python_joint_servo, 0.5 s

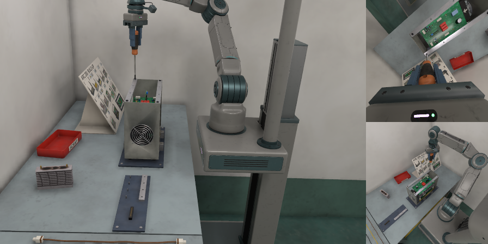R joints 86 45 105 93 -43 99 -133, 449 -183 408, 0 0 -100, 50 87 0, 33. Torso joints 505. Base. Camera 320 1250 639, -6 -92 -38, -100 4 6
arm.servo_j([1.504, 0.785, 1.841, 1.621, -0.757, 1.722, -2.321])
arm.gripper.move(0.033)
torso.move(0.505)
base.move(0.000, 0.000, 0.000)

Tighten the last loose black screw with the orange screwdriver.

arm.servo_j([1.502, 0.788, 1.836, 1.627, -0.760, 1.715, -2.319])
arm.gripper.move(0.023)
